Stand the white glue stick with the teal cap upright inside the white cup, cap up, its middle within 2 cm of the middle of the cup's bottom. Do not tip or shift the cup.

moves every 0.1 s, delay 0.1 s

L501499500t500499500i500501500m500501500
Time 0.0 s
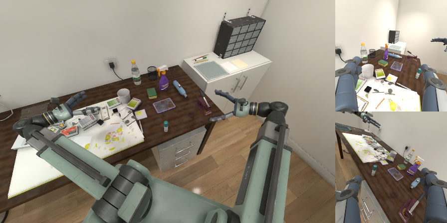C551 R557628363415532541526459587126t500425646i512574647m488574647e596609317 L400623366570513570571495430126t500575645i512426647m488426647e380615311

L505501501499502502500t500488500i500512500m500512500
L512504502499504505500i500512500m500512500
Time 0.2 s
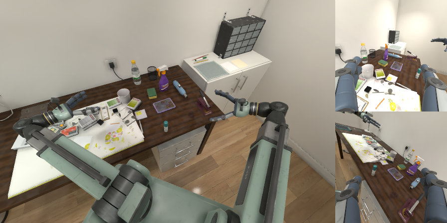C551 R557628363415532541526459587126t500425646i512574647m488574647e596609317 L401623366570513570571495429125t500572646i512429647m488429647e380615312

R501499500 L523509504498508509500t500489500i500511500m500511500
L534513506497512512500t500493499i500511499m500511499
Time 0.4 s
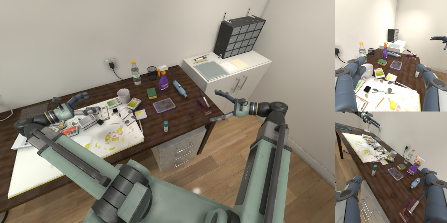C551 R557628363415532541526459587126t500425646i512574647m488574647e596609317 L402624366572516568569497428110t500564646i512437647m488437647e380614312

L542517507496514515500t500494500i500511500m500511500
L546518507495515516500t500494500i500511500m500511500
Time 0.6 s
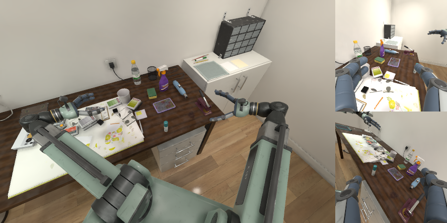C551 R557628363415532541526459587126t500425646i512574647m488574647e596609317 L410628368576524560562502422097t500559646i512445647m488445647e385613317

L548519507495516517500t500494500i500512500m500512500
L549518507495516517500t500493500i500512500m500512500
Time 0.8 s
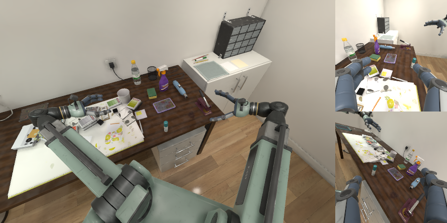C551 R557628363415532541526459587126t500425646i512574647m488574647e596609317 L417630368578531555556504418090t500557646i512449647m488449647e388612319

L550518507496516517500t500492500i500511500m500511500
L551518506496516517500t500491500i500505500m500505500
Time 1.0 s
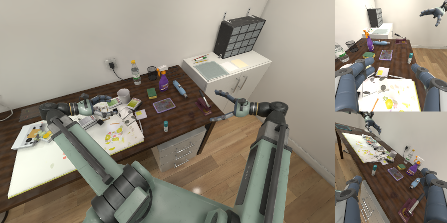C551 R557628363415532541526459587126t500425646i512574647m488574647e596609317 L427635369579543544545508411076t500551646i512458647m488458647e398610326

L552518506496516517500t500491500i500504500m500504500
L553518505496516517500t500491500i500502500m500502500
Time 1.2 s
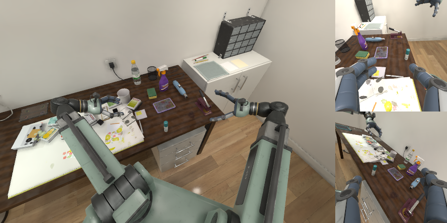C551 R557628363415532541526459587126t500425646i512574647m488574647e596609317 L436638370578552535535510407068t500546646i512460647m488460647e405608330

L554519505495516517500t500499500i500504500m500504500
L554519504495516517500t500487498i500513498m500513498
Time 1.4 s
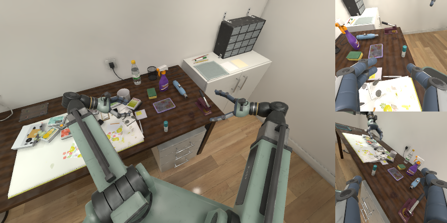C551 R557628363415532541526459587126t500425646i512574647m488574647e596609317 L445642371575560526525511404063t500542646i512462647m488462647e414607334

L554519504496516517500t500494499i500504499m500504499
L555519503496516517500t500483497i500509498m500509498
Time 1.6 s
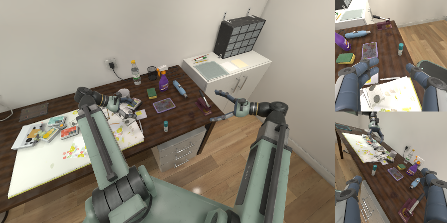C551 R557628363415532541526459587126t500425646i512574647m488574647e596609317 L455646371571569517515510402049t500536645i512469646m488469646e424606339

L556519502496516517500t500503501i500493501m500493501
L556519501495516517500
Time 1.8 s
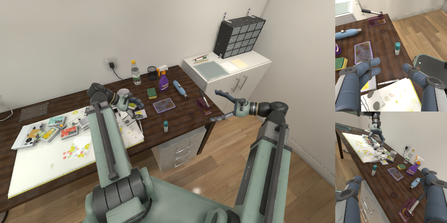C551 R557628363415532541526459587126t500425646i512574647m488574647e596609317 L464649371564576509504508400043t500530644i512470645m488470645e434605343

L554519500496515517500
L552519499496515516500t500504500
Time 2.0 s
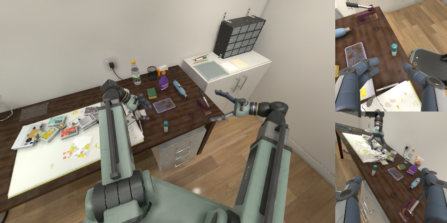C551 R557628363415532541526459587126t500425646i512574647m488574647e596609317 L471652371559581503496506400055t500537646i512464646m488464646e439605345

L545516498497513514500
L536513498497510511500
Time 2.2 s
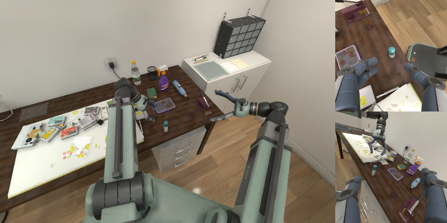C551 R557628363415532541526459587126t500425646i512574647m488574647e595609317 L482656371549587495485502401059t500539645i512463647m488463647e455605349

L523508499498506507500
hold
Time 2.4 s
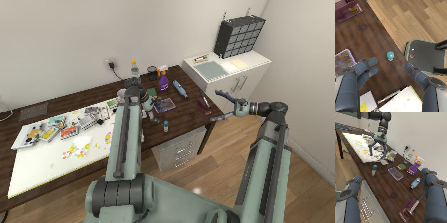C551 R557628363415532541526459587126t500425646i512574647m488574647e595609317 L485658370544589492481501402059t500539645i512463647m488463647e458606350

hold
hold
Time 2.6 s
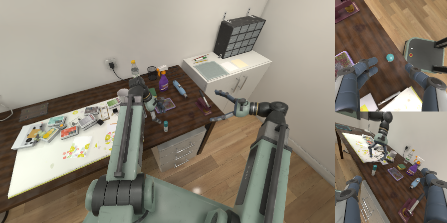C551 R557628363415532541526459587126t500425646i512574647m488574647e595609317 L487659370543590491480500402059t500539645i512463647m488463647e462606351

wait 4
L500498500
hold
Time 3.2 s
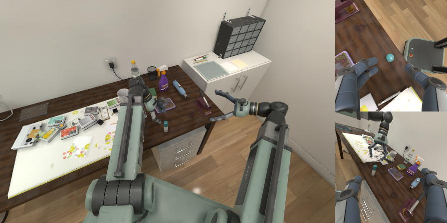C551 R557628363415532541526459587126t500425646i512574647m488574647e595609317 L487659370543590491480500402059t500539645i512463647m488463647e462606351

hold
hold
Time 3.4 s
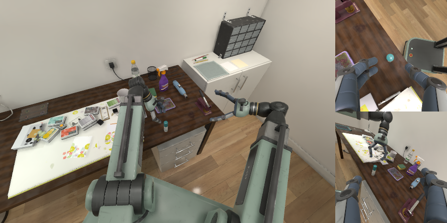C551 R557628363415532541526459587126t500425646i512574647m488574647e596609317 L487658370543590491480500402059t500539645i512463647m488463647e462606351

L501501500t500499500i500501500m500501500
L503507499t500489500i500510500m500510500
L506515498t500491499i500506499m500506499
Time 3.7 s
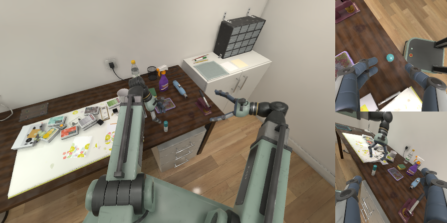C551 R557628363415532541526459587126t500425646i512574647m488574647e595609317 L487659370543590491480500402055t500537645i512464647m488464647e462606351

L509523498t500497500i500504500m500504500
L511528498t500498500i500502500m500502500
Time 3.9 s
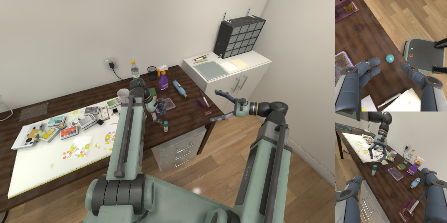C551 R557628363415532541526459587126t500425646i512574647m488574647e595609317 L489663370543590491480500402045t500531645i512469646m488469646e463609350

L511528498t500487497i500510498m500510498
L510525498t500496500i500504500m500504500
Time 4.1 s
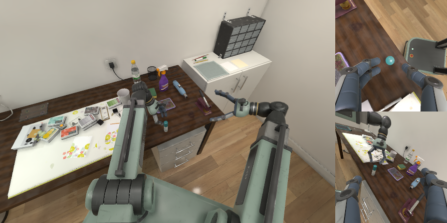C551 R557628363415532541526459587126t500425646i512574647m488574647e595609317 L490667370543590491480500402044t500531645i512469646m488469646e464611350

L508520498t500490498i500509499m500509499
L506515498t500504502i500498501m500498501
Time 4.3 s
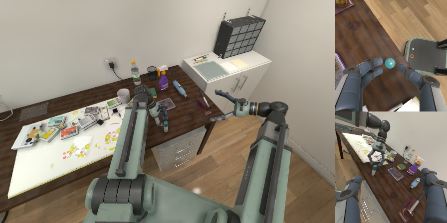C551 R557628363415532541526459587126t500425646i512574647m488574647e595609317 L492671369543590491480499402033t500525644i512474646m488474646e465615350

L504509499i500498501m500498501
hold
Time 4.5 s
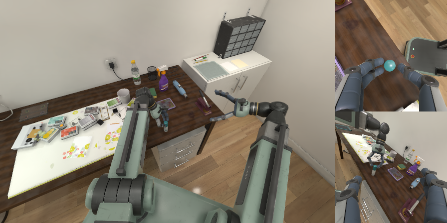C551 R557628363415532541526459587126t500425646i512574647m488574647e595609317 L493674369543590491480500402034t500526645i512475646m488475646e466618350

hold
hold
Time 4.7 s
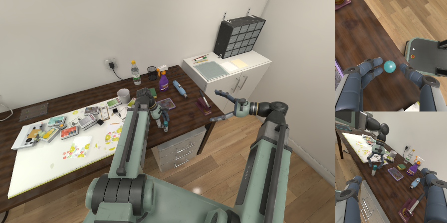C551 R557628363415532541526459587126t500425646i512574647m488574647e595609317 L493674369543590491480500402037t500528646i512473647m488473647e466618350

Lt500495500i500505500m500505500
hold
Lt500494500i500505500m500505500
Lt500495500i500505500m500505500
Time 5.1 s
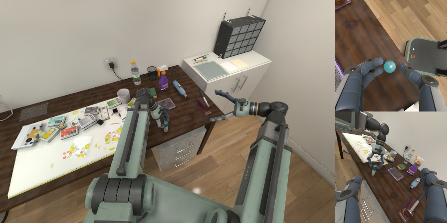C551 R557628363415532541526459587126t500425646i512574647m488574647e595609317 L493674369543590491480500402029t500524646i512477647m488477647e466618350

Lt500495500i500505500m500505500
Lt500495500i500505500m500505500
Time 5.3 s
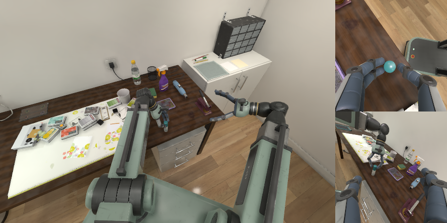C551 R557628363415532541526459587126t500425646i512574647m488574647e595609317 L493674369543590491480500402024t500521646i512479647m488479647e466618350

Lt500495500i500505500m500505500
Lt500499500i500505500m500501500
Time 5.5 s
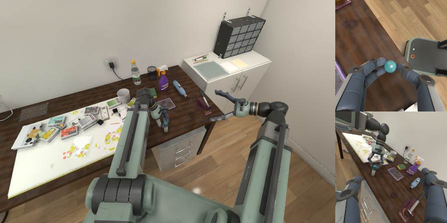C551 R557628363415532541526459587126t500425646i512574647m488574647e595609317 L493674369543590491480500402019t500518646i512482647m488482647e466618350

Lt500497498i500502499m500502499
Lt500495497i500503498m500503498
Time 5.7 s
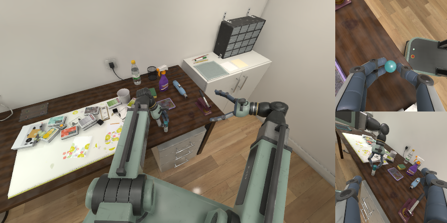C551 R557628363415532541526459587126t500425646i512574647m488574647e595609317 L493674369543590491480500402019t500518646i512482647m488482647e466618350

L500498500t500494498
L500489500i500504499m500504499
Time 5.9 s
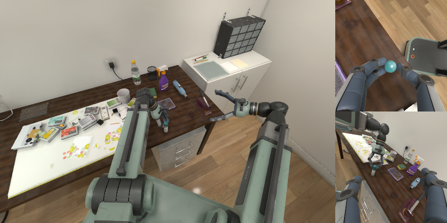C551 R557628363415532541526459587126t500425646i512574647m488574647e595609317 L493674369543590491480500402018t500518645i512483647m488482647e466618350

L500477500501499500500
L499460501501497500500
